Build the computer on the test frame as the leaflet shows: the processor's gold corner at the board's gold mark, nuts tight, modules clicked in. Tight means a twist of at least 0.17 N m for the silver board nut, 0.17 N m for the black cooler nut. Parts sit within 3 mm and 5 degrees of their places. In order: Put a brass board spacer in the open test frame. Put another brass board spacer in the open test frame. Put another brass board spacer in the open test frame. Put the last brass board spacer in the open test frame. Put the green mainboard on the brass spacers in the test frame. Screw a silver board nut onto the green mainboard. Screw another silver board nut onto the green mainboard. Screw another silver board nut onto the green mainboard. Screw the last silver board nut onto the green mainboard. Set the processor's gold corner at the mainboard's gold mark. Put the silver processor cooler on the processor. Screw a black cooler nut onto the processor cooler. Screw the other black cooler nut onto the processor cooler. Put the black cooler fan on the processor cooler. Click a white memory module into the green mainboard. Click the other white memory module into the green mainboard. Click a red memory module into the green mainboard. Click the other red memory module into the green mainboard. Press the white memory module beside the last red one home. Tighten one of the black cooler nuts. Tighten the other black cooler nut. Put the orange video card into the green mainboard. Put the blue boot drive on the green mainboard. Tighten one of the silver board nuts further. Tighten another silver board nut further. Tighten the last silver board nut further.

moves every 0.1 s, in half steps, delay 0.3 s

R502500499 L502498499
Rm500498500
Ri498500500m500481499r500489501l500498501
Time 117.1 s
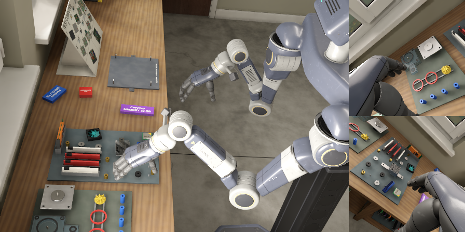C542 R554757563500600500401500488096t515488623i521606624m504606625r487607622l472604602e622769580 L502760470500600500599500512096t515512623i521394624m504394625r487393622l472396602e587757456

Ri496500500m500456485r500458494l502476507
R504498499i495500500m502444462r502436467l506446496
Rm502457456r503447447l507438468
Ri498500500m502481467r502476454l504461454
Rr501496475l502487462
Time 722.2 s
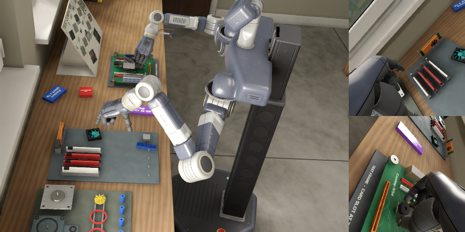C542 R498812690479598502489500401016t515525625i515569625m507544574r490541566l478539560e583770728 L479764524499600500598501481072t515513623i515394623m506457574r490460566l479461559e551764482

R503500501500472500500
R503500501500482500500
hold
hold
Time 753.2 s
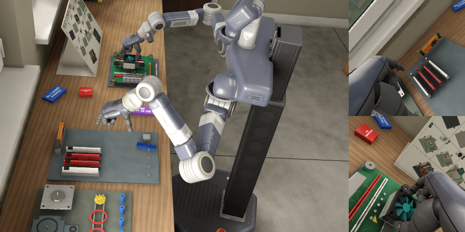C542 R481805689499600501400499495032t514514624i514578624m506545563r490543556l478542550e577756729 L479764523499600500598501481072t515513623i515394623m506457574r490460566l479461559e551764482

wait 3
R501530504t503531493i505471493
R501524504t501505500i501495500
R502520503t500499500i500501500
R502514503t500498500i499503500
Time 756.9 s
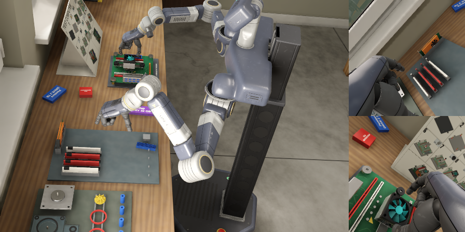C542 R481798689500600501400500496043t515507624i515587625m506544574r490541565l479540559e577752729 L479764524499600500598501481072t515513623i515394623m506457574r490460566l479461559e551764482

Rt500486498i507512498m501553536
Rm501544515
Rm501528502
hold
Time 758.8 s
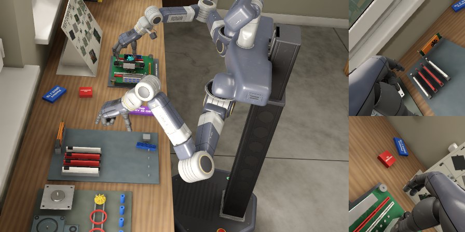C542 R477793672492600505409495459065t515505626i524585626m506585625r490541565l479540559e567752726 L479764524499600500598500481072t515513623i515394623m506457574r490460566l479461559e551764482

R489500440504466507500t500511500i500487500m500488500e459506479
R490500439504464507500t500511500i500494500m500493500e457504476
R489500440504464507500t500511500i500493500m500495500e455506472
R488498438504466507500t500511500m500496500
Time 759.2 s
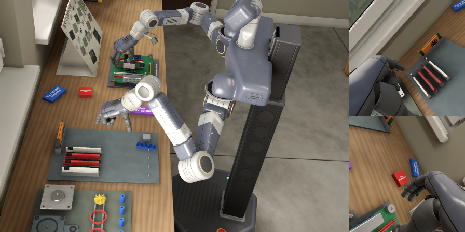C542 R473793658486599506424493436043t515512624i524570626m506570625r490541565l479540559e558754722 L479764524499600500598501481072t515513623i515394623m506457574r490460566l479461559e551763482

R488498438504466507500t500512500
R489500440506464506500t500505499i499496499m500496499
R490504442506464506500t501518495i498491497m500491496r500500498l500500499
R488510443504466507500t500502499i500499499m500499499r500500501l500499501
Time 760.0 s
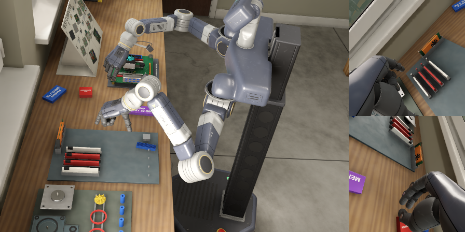C542 R467795631474597503469495405006t516536622i523557624m506558623r490540565l479539559e539759707 L479764523499600500598501481072t515513623i515394623m506457574r490460566l479461559e551764482

Rt500497501
hold
hold
hold
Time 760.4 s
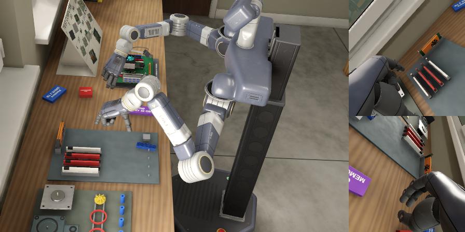C542 R466800628472596502482496402014t515532624i524562625m506561625r490540566l479539560e538761705 L479764524499600500598501481072t515513623i515394623m506457574r490460566l479461559e551764482

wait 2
B499508508
B498521523
B496535538
B495545549
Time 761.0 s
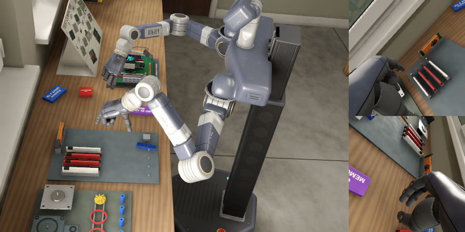C542 R466800626472596501482496402015t515532624i524562626m506561625r490540566l479539560e537761704 L479764522499600499598500482072t515513623i515394623m506457574r490460566l479461559e552764480

B494550553
B494547549
B496537540
B498523526
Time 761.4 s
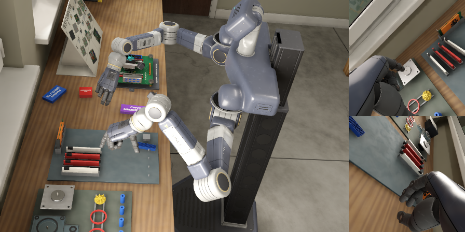C542 R463800587472596497496496400015t515532624i524562626m506561625r490540566l479539560e522761675 L491765486500600500600500496072t515513623i515394623m506457574r490460566l479461559e569764456

B499508510
hold
hold
hold
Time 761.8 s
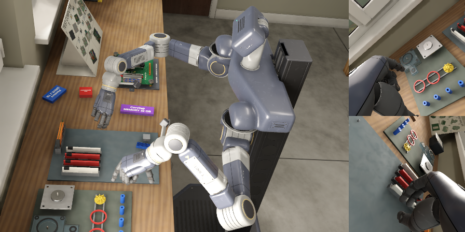C542 R464800563473596496505497400015t515532624i524562626m506561625r490540566l479539560e516761656 L500765464499600500600501505072t515513623i515394623m506457574r490460566l479461559e580763442

hold
hold
hold
hold
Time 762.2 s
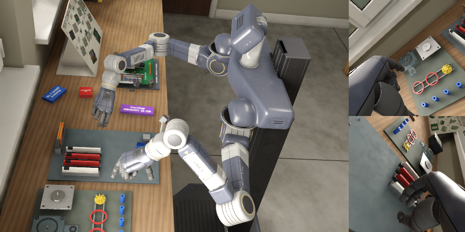C542 R464800565473596495504496400015t515532624i524562626m506561625r490540566l479539560e516761657 L500764466500600499600500504072t515513623i515394623m506457574r490460566l479461559e580764443

hold
hold
hold
hold
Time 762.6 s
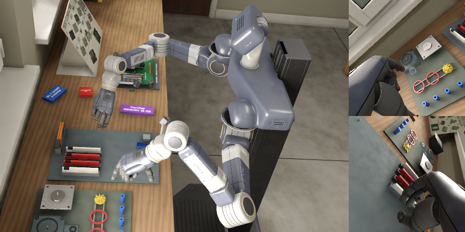C542 R464800565473596495504496400015t515532624i524562626m506561625r490540566l479539560e516761657 L500764466500600499600501505072t515513623i515394623m506457574r490460566l479461559e580764442

hold
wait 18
R495488482
R488478460
R480484438
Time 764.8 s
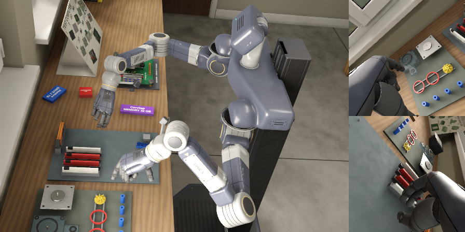C542 R464800565473596495504496400015t515532624i524562626m506561625r490540566l479539560e516761657 L500764466499600499600501504072t515513623i515394623m506457574r490460566l479461559e580764442

R474502426e471490428
R477528429
R482548447
R491556472
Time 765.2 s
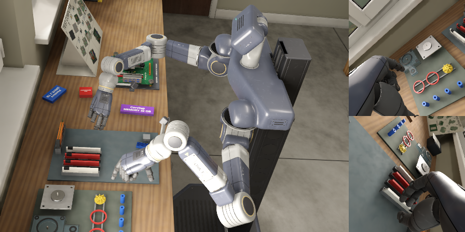C542 R460797554473596495504496400015t515532624i524562626m506561625r490540566l479539560e510759644 L500764466499600499600501505072t515513623i515394623m506457574r490460566l479461559e580764442

R499550491
R503528501
R502508503
hold
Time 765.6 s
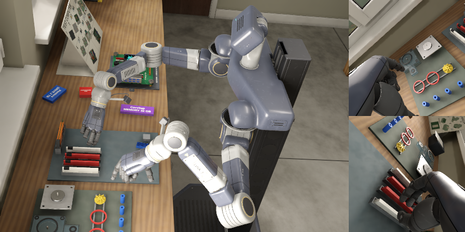C542 R456808544473596496504497400015t515532624i524562626m506561625r490540566l479539560e509764636 L500764466500600500600501504072t515513623i515394623m506457574r490460566l479461559e580764442

hold
hold
hold
hold
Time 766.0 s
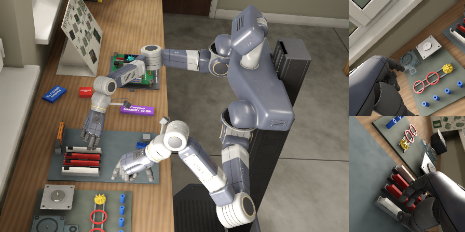C542 R456810544473596495504496400015t515532624i524562626m506561625r490540566l479539560e509765636 L500764466500600499600501504072t515513623i515394623m506457574r490460566l479461559e580764442

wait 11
R503506501497500499500
R503514501
R501520502e503506501
R501522502498500501500
R504518502
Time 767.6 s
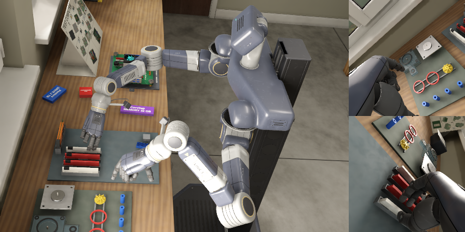C542 R456812544473596494504495400015t515532624i524562626m506561625r490540566l479539560e509767637 L500764466499600499600501504072t515513623i515394623m506457574r490460566l479461559e580764442

R504514502
hold
R501502502
Rm501501501
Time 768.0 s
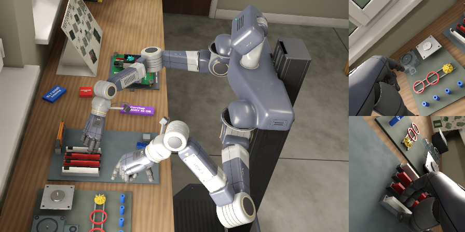C542 R456816544473596493504494400015t515532624i524562626m506561625r490540566l479539560e510768637 L500764466500600499600501505072t515513623i515394623m506457574r490460566l479461559e580764442

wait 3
Rt500504500i500494500m500495500
hold
Rt500504500i500494500m500495500
Rt500504500i500493500m500494500
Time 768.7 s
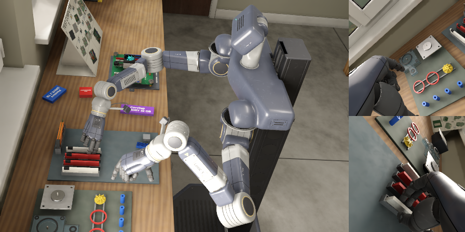C542 R456816544472596493504494400015t515532624i524562626m507561625r490540566l479539560e510769637 L500764466499600499600501504072t515513623i515394623m506457574r490460566l479461559e580764442

Rt500504500i500494500m500495500
Rt499500500i499497499m500499500
Rt501507497i498495497m499497497r500500499l500500499
Rt501515494i497492496m499494496r500500497l500500497
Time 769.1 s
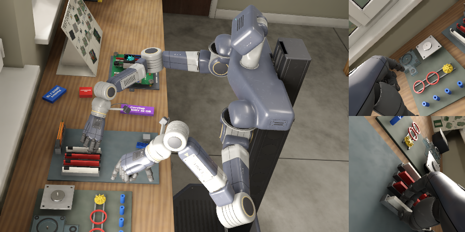C542 R456817543473596493504494400005t515536625i525555627m507555626r490540566l479539560e510769637 L500764466500600500600500504072t515513623i515394623m506457574r490460566l479461559e580764442

Rt502520493i498491496m499492496l501500497
Ri498490496r500500497
Rt502517494r500500497l501501498
Ri497490496l501500498
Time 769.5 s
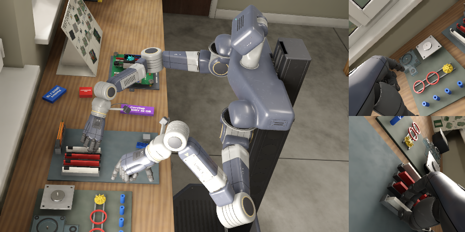C542 R456817543473596494504495400002t515537624i524554626m506554625r490540564l478539558e510769637 L500764466500600499600501505072t515513623i515394623m506457574r490460566l479461559e580764442

Rr500500497l500500498
Rr500500497l500500498
hold
Rr500501497l500501498
hold
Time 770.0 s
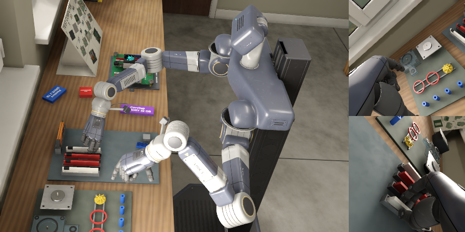C542 R456817544473596494504494400002t515537624i524554626m506554625r490540560l479540555e510769637 L500764466499600499600501504072t515513623i515394623m506457574r490460566l479461559e580764442

hold
Rr499501499l500501498
hold
hold
Rr500501499
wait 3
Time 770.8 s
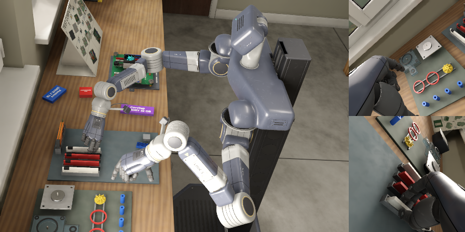C542 R456817544473596493504494400002t515537624i524554626m506554625r490542556l478542551e510769637 L500764466499600499600501504072t515513623i515394623m506457574r490460566l479461559e580764442

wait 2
R501472502
R502444503
R504422509
R509412521e496454515
R514420546501500502500e505458540
R521440575e516472564
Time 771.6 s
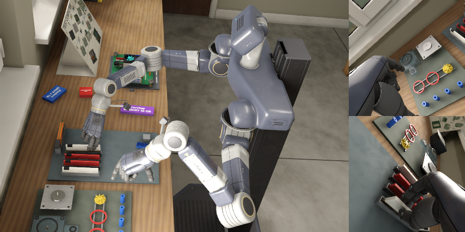C542 R456809544473596494504495400002t515537624i524554626m506554625r490542556l478542551e509764638 L500764466500600499600501504072t515513623i515394623m506457574r490460566l479461559e580764442

R526462593e527492576
R526480600501500502500e537504581
R527494602e543510579
R527500602e548512576
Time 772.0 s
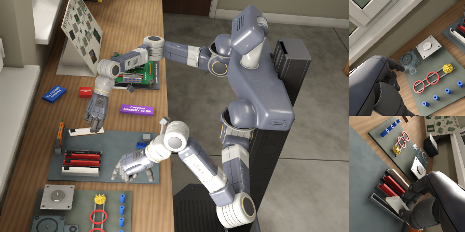C542 R460793556472596494504495400002t515537624i524554626m506554625r490542556l478542551e513758651 L500764466500600500600501504072t515513623i515394623m506457574r490460566l479461559e580764442

R527500602501500502500e551512569
R527498602e555512564
R528500604e558514558
R527500602503500501500e563516554
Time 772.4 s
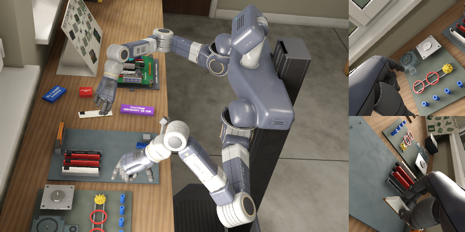C542 R465792579470595495504496400002t515537624i524554626m506554625r490542556l478542551e524760669 L500764466499600499600501505072t515513623i515394623m506457574r490460566l479461559e580764442

R527500602e563514547
R527500602e565514543
R527500602501500502500e566514538
R528500599e564512531
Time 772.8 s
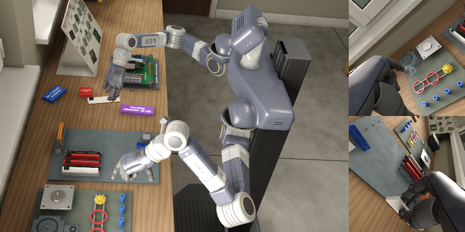C542 R471792601469595496504497400002t515537624i524554626m506554625r490542556l478542551e538764682 L500764466499600499600501504072t515513623i515394623m506457574r490460566l479461559e580764442

R526500600e561510527
R527500602503500501500e558508522
R527498602e556506518
R526498600501500502500e551504514
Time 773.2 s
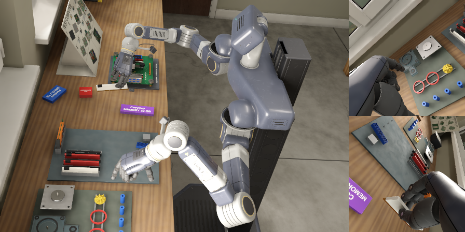C542 R477792624468595496504497400002t515537624i524554626m506554625r490542556l478542551e554767689 L500764466499600499600501504072t515513623i515394623m506457574r490460566l479461559e580764442

R526500600501500502500e546504510
R528500599e542500508
R528502599503500501500e536496507
R527508598e532500505
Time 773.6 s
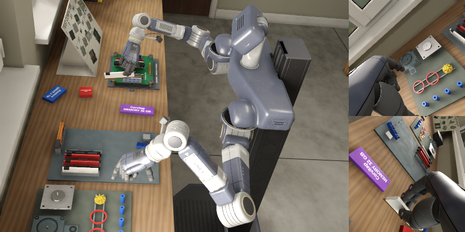C542 R483792647467594496504498400002t515537624i524554626m506554625r490542556l478542551e566768693 L500764466499600499600501504072t515513623i515394623m506457574r490460566l479461559e580764442

R523526588503500501500e526506502
R520546573501500502500e523516499
R512556543t501517493i498491496m500492495e516524494
R504554514e507526493
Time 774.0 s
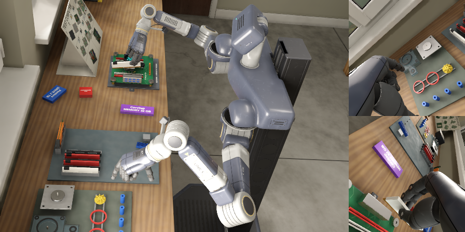C542 R489794669466594497504499400002t515537624i524554626m506554625r490542556l478542551e573769694 L500764466499600499600501504072t515513623i515394623m506457574r490460566l479461559e580764442

R503532501503500501500
hold
R502498499
hold
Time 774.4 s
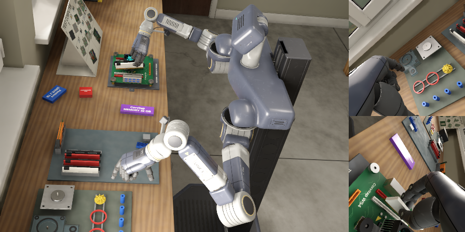C542 R491805677465594497505499400002t515537624i524553625m507555625r490542556l478542551e576774693 L500764466499600499600501504072t515513623i515394623m506457574r490460566l479461559e580764442

hold
hold
R501498497
hold
hold
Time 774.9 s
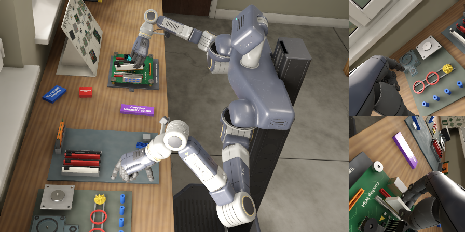C542 R491806677465594498505500400002t515537624i524553625m507555625r490542556l478542551e576774693 L500764466500600499600501504072t515513623i515394623m506457574r490460566l479461559e580764442

hold
hold
Ri498492497
hold
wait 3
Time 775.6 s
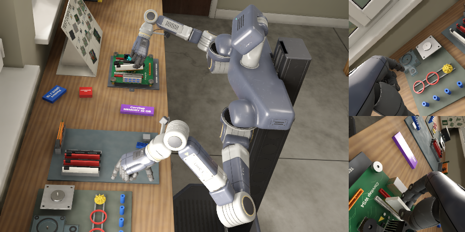C542 R490806677465594498505500400002t515537624i524554625m507555625r490542556l478542551e576774693 L500764466500600499600501504072t515513623i515394623m506457574r490460566l479461559e580764442

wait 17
Rt502517494m498491495
hold
hold
hold
hold
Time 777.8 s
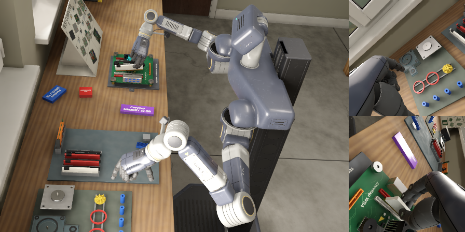C542 R491806677465594498505500400002t515537624i524554625m506555625r490542556l478542551e576774693 L500764466500600499600501504072t515513623i515394623m506457574r490460566l479461559e580764442

hold
Ri499492497m500492496
R503502498497500507500
R505506497494500513500
R505510497492500517500
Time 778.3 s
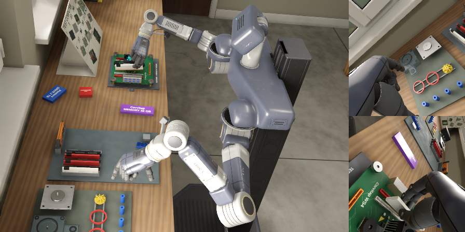C542 R491806677465594498505500400002t515537624i524554625m505554625r490542556l478542551e576774693 L500764466500600499600501504072t515513623i515394623m506457574r490460566l479461559e580764442

R505510497492500517500
R503510498493500514500
R504510499495500511500
R504510499497500507500
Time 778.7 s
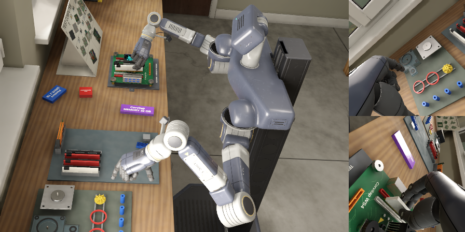C542 R491808676455589494505495400002t515537624i525554625m505555625r490542556l478542551e581780691 L500764466499600499600501504072t515513623i515394623m506457574r490460566l479461559e580764442

R503510501
R502508499
R502506499
R503504501
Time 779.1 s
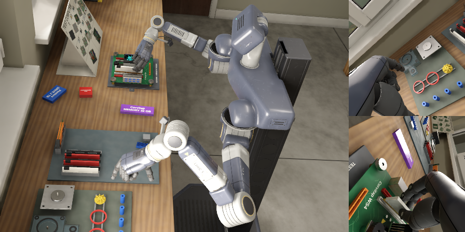C542 R491810676450586491505493400002t515537624i525554625m505555625r490542556l478542551e583784689 L500764466500600499600501504072t515513623i515394623m506457574r490460566l479461559e580764442

hold
R504502499
hold
hold
